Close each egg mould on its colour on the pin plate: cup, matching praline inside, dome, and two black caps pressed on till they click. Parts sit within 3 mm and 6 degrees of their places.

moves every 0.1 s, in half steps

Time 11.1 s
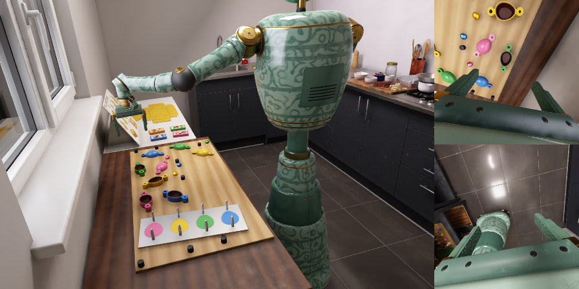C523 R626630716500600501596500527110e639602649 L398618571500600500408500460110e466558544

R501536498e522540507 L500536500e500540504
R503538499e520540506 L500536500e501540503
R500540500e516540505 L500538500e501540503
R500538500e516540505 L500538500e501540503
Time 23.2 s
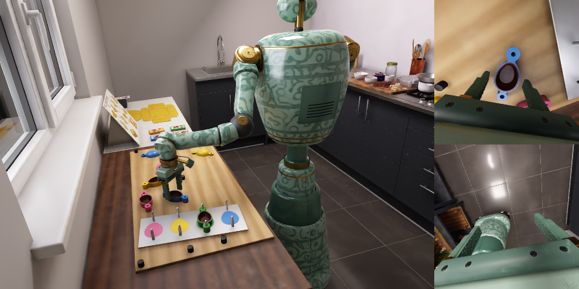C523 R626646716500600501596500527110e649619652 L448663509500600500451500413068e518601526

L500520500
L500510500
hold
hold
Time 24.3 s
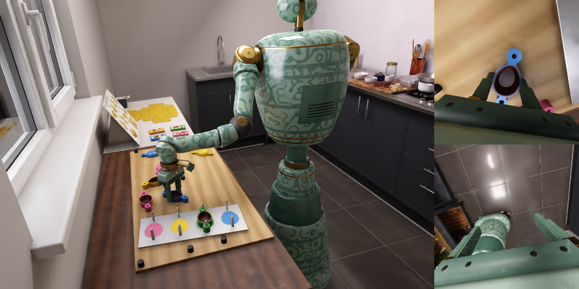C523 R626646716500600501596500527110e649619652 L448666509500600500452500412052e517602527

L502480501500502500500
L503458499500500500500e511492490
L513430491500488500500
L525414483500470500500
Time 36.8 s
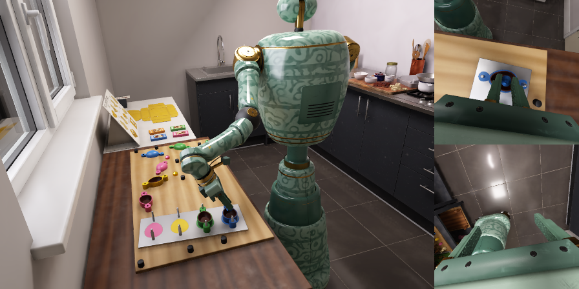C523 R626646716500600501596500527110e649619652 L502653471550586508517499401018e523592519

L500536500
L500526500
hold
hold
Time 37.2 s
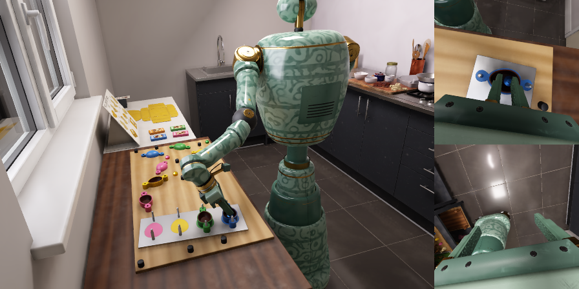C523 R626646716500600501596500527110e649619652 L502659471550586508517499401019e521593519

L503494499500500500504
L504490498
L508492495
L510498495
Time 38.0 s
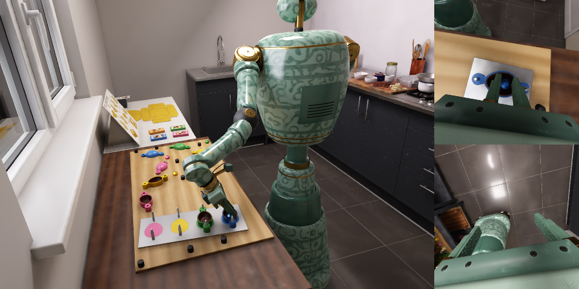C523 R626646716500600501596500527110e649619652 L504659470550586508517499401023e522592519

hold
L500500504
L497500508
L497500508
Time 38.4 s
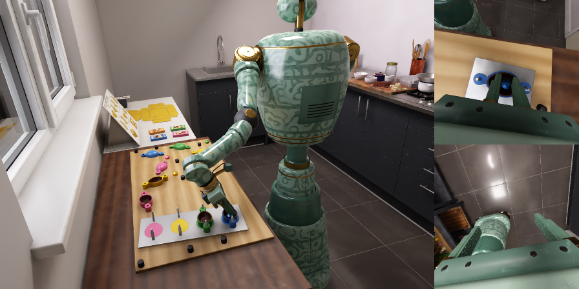C523 R626646716500600501596500527110e649619652 L504659471550586508516499401023e523593520

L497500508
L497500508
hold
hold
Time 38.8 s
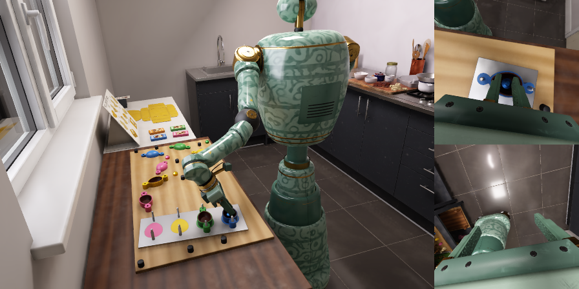C523 R626646716500600501596500527110e649619652 L503659473550586508517499401023e523594520

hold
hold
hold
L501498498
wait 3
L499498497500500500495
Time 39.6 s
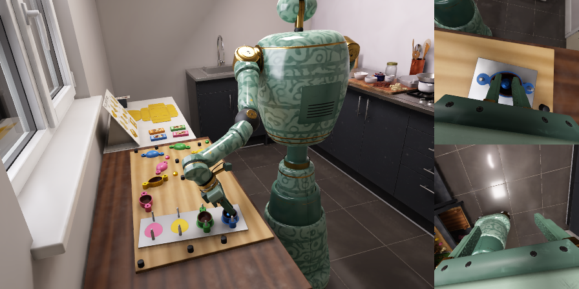C523 R626646716500600501596500527110e649619652 L503659472550586508517499401023e523594520

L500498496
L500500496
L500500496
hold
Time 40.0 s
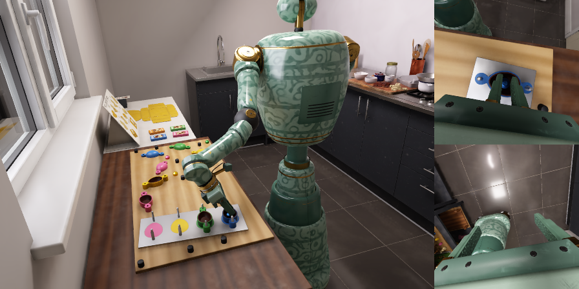C523 R626646716500600501596500527110e649619652 L504659471550586508517499401018e523593520

hold
hold
L500500500500500500507
hold
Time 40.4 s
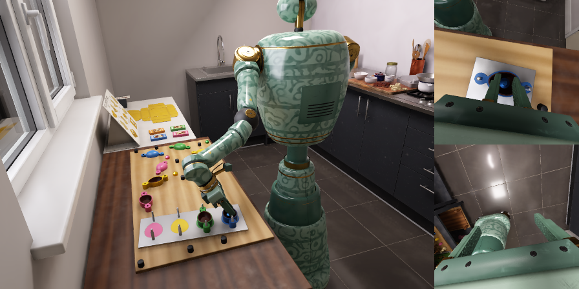C523 R626646716500600501596500527110e649619652 L504659471550586508517499401025e523593520

hold
hold
L501488503
L501470503
L490458515501500503504
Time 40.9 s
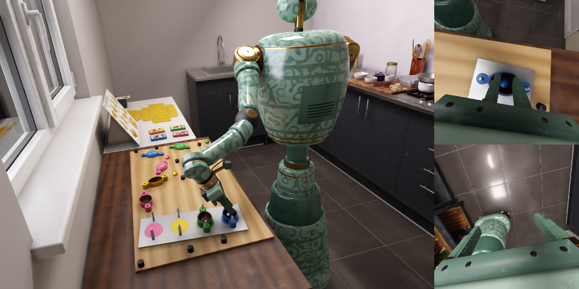C523 R626646716500600501596500527110e649619652 L503656472550586508516499401025e524593519

L471454541501500506500
L450464570500502507507e531496496
L432484599499502509500e523490493
L421498616501502510506e508492495
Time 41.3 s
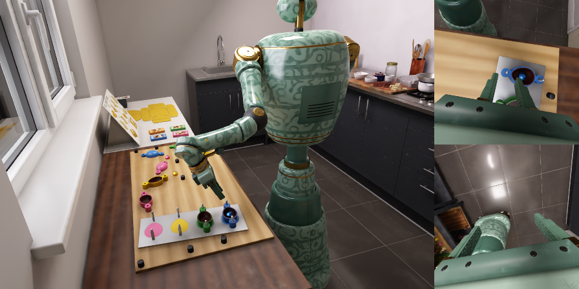C523 R626646716500600501596500527110e649619652 L493648486545589506515499401035e531592519

L417502623501502513500e491500499
L417502623501502513507e479506503
L417502623501502513500e462510507
L417502623500502512506e452514512
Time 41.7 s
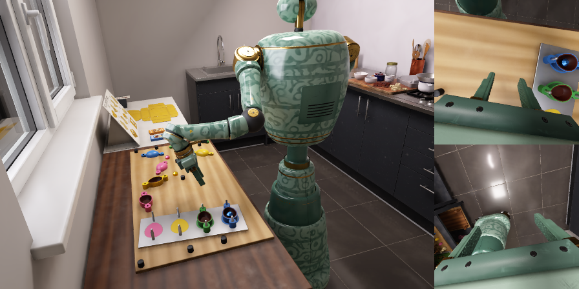C523 R626646716500600501596500527110e649619652 L475649512536593504512499401048e527593519

L414500623501502513500e443516516
L414500623501504513507e434518522
L417502623500504514500e429520530
L414502623500502514506e423520539
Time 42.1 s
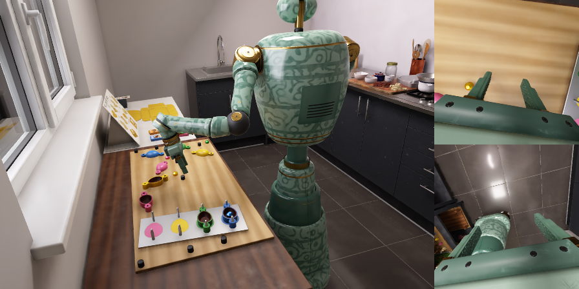C523 R626646716500600501596500527110e649619652 L456649539527596502510499400061e512597524

L415500622501502513500e419520548
L417500620501504513500e419518557
L415500622500504514500e418518566
L417500623500502514500e419516574
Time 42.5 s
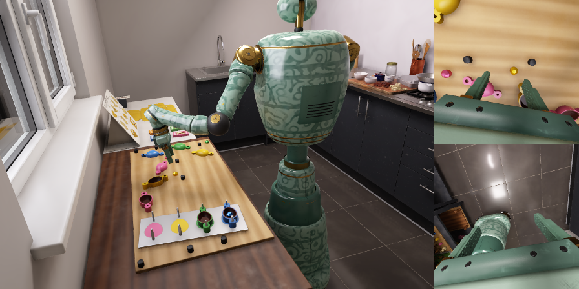C523 R626646716500600501596500527110e649619652 L437649566518598501507500400067e494601536

L417500623500502514500e423510584
L417500620500504514500e427504593
L415502622500504514500e429498600
L419510619500502514500e437492602
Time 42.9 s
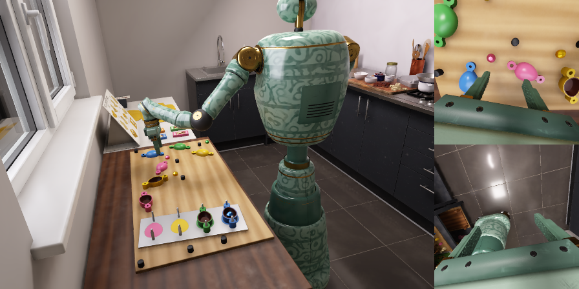C523 R626646716500600501596500527110e649620652 L419649592509600500505500400067e477601556

L423520614500502514500e448486607
L436524592501504513500
L459520557501502510500
L478512527
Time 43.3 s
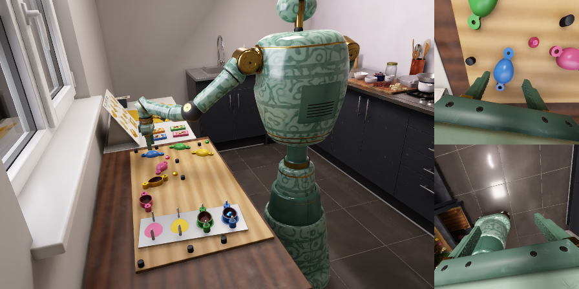C523 R626646717500600501596500527110e648619652 L405654612502600499504499400067e467598576

L493506507
hold
hold
hold
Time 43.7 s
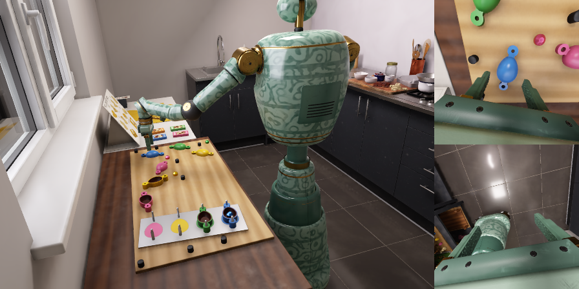C523 R626646716500600501596500527110e648619652 L404654613500600500504500400067e467598577

L501512498
L501526498
L501534498501502503500
L501538498
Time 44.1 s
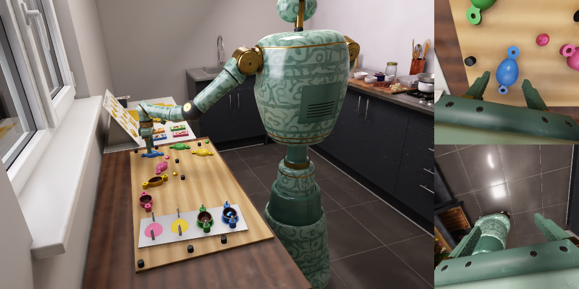C523 R626646716500600501596500527110e648619652 L404659613500600500503500400067e468599577

L501532498
L501524498
L501514498
L502506501
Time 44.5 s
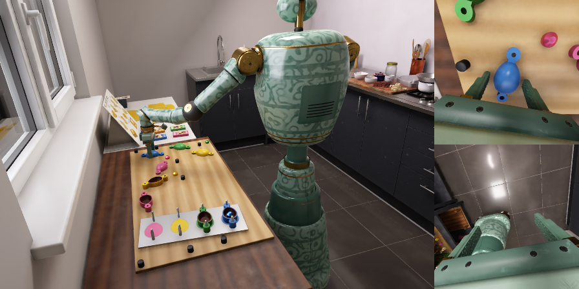C523 R626646716500600501596500527110e648619652 L404665612499600500503500400067e468600579

hold
hold
L499500497500500500481
hold
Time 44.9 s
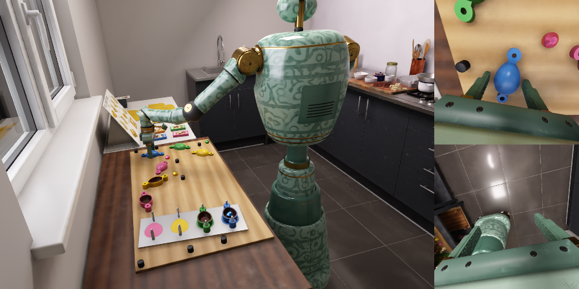C523 R626646716500600501596500527110e648619652 L404665612499600500503500400053e469600579

L500500500
hold
hold
hold
L501480498501498498500
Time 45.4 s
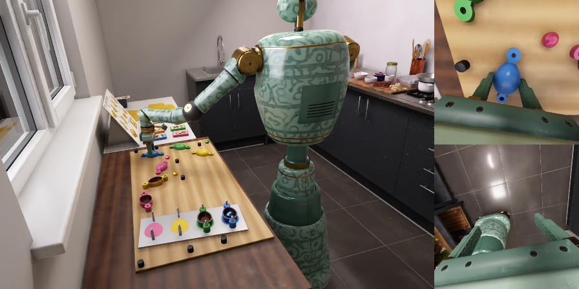C523 R626646716500600501596500527110e648619652 L404665612499600500503500400051e468600579

L503456495499496497500
L512428481498492499500
L526414462500486500500
L548438431501476498500
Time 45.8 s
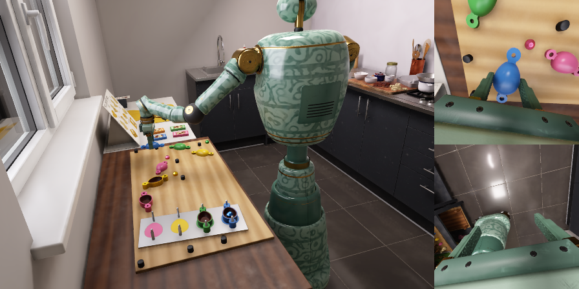C523 R626646716500600501596500527110e648619652 L409650607499600500512501401051e470599570

L566472404499468497500
L574490388499462497500e573528404
L576496385499460497500e583524411
L577498386498460499500e587514415
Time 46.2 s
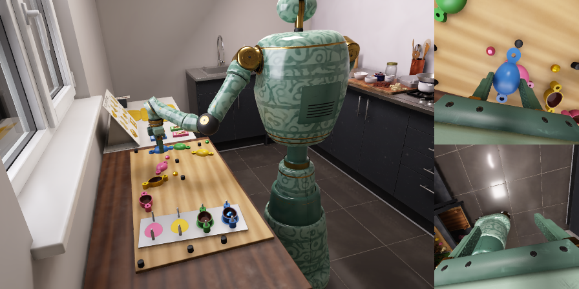C523 R626646716500600501596500527110e649620652 L425648583500600501539501408051e485605549

L577500386498462499500e590504422
L577500386498462499500e594500430
L577500386499460497500e598496439
L577500386499460497500e599494452
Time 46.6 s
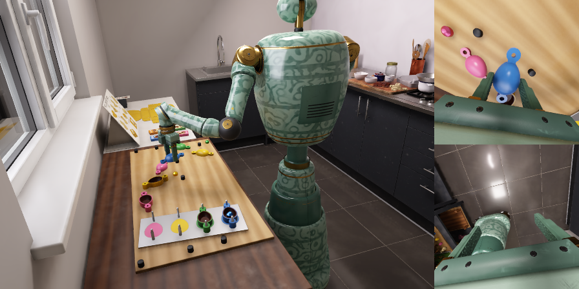C523 R626646716500600501596500527110e649619652 L442648558500600501564500423051e507605534

L577500386498460499500e603492461
L576500387500460500500e599490471
L577500386500460500500e597488479
L578500388498462499500e589486488
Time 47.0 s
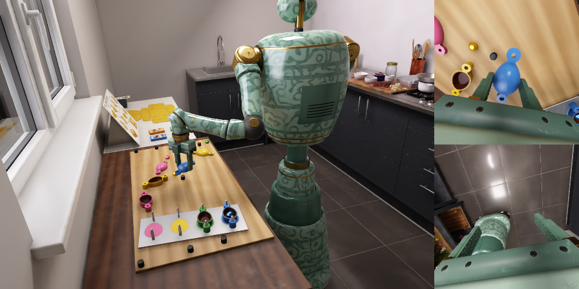C523 R626646716500600501596500527110e649620652 L460648533500600501584501446051e529604528

L578498388498462499500e580484494
L576498387498460499500e570484497
L575500389500462500500e560484498
L575500389500462500500e550482499
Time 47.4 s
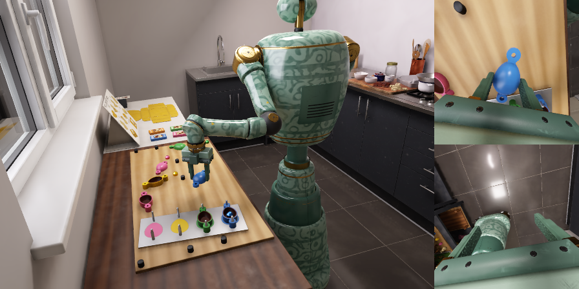C523 R626646716500600501596500527110e649620652 L477648508500600501596500474051e545600527

L575498389498462499500e542482498
L575498389498462499500e531482496
L575500389498462499500e520482494
L573506392497464501500e510484492
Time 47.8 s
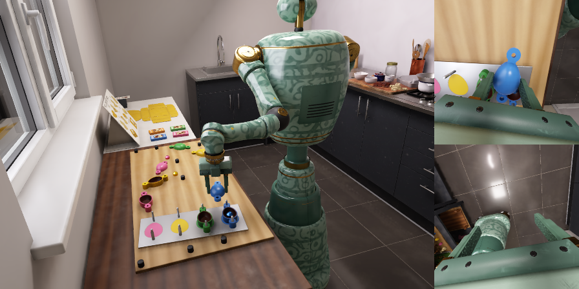C523 R626646716500600501596500527110e649619652 L494648484500600501600500503051e552596526

L566512404497466501500e501488491
L546514432498476499500
L524512463498488499500
L507506485
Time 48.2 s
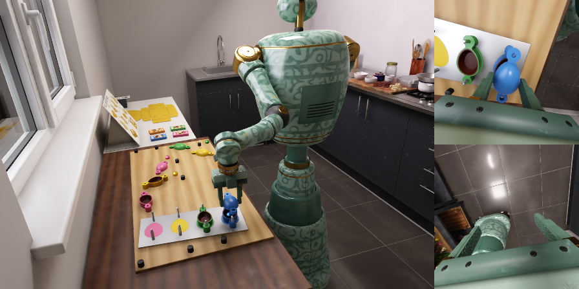C523 R626646716500600501596500527110e648619652 L503651471500600501598500518051e552594524

hold
L500500500500500500500
hold
hold
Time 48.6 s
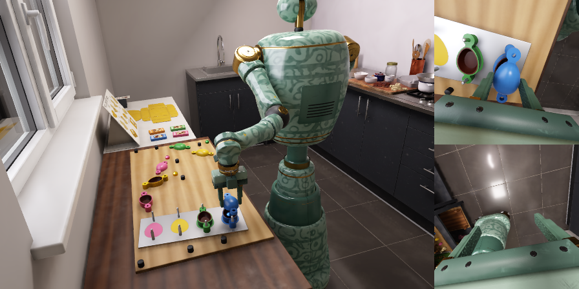C523 R626646716500600501596500527110e648619652 L503651471500600500598500518051e552594524

L494506501500502500500
L490512501
L491512499500502500500
L498512499
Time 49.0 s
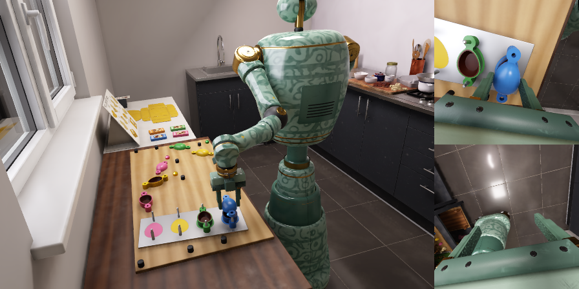C523 R626646716500600501596500527110e648619652 L501653471500600501599500517051e550594524

L500510500
L500510500
L500512500
L500516500
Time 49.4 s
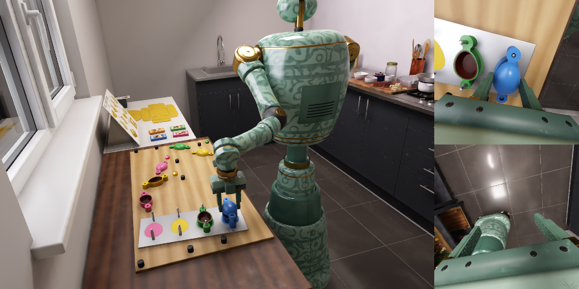C523 R626646716500600501596500527110e648619652 L501656471500600501599500517051e549595525

L500516500
L500514500
L500510500
L500506500
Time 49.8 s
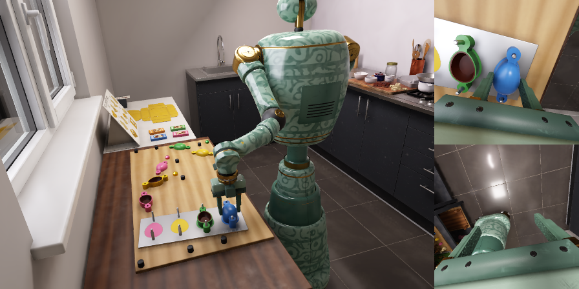C523 R626646716500600501596500527110e648619652 L501659471500600501599500517051e548596525

hold
hold
L500502500500500500511
hold
L500500500
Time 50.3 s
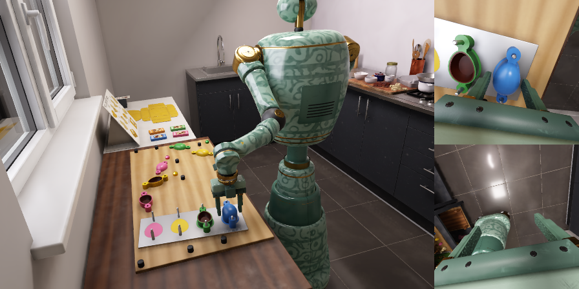C523 R626646716500600501596500527110e648619652 L501659471500600501599500517062e548596525

hold
L500488500
L500470500
L492458512502500501496e509492496
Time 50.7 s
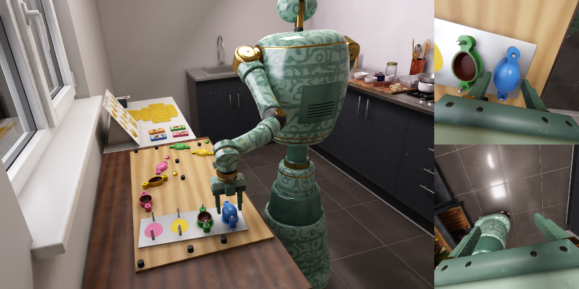C523 R626646716500600501596500527110e648619652 L501656471500600500599500517062e549595525

L477452535506498502500e508494498
L457464567513496501492e504496498
L438484598519496503500e496504500
L425498618524496503491e486512503
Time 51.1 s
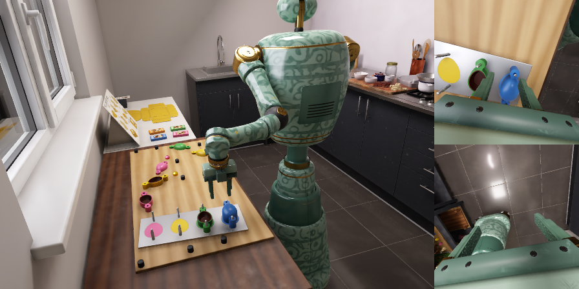C523 R626646716500600501596500527110e649620652 L492649485498600509598500519050e550595525

L419502627526496504500e478514505
L418500628526496504492e472516506
L418500628527494506500e467520507
L419502627527494506500e463524510
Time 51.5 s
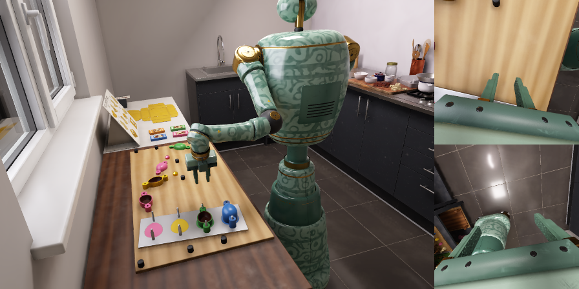C523 R626646716500600501596500527110e648619652 L477649509495597524598500522033e545599526

L418502628526494507500e457530515
L419508627525496506500e452536524
L423518621525496506500e450542534
L439520596518496505500e458538537
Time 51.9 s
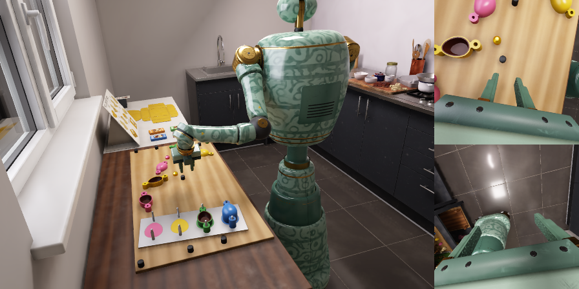C523 R626646716500600501596500527110e649620652 L457651539489589543597500526033e534606531

L462518559511498505500
L482512529
L494504510502498501500
hold
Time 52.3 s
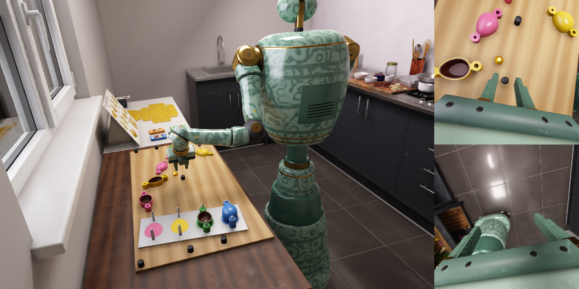C523 R626646716500600501596500527110e648619652 L452653548486587547596500527033e530610535

hold
L503512499502500501500
L503526499
L501536498
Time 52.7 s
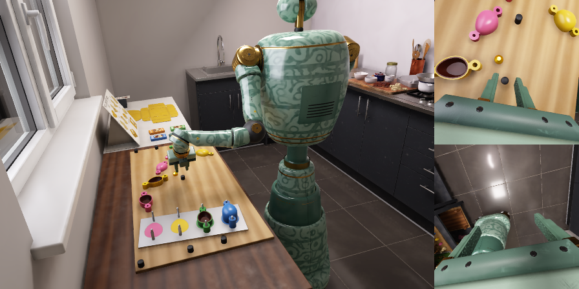C523 R626646716500600501596500527110e648619652 L452656548486586548596500528033e531611536

L500538500e495518523
L502532501
L502526501500500500500
L501516498
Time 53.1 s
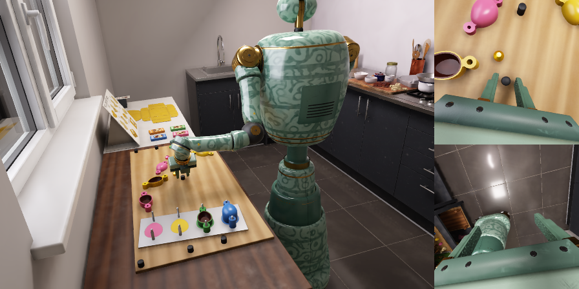C523 R626646716500600501596500527110e649620652 L452664548486586549596500528033e530614540

hold
hold
L500500500500500500474
hold
